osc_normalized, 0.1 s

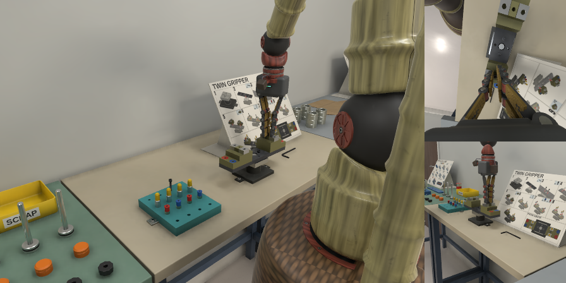R 409 -401 139, -1 0 -100, 99 11 -1, 8. Camera -35 507 504, 55 -74 -38, -80 -60 1

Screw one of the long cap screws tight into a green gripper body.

[0.009, -0.003, 0.000, -0.002, -0.004, -0.347, 1.00]
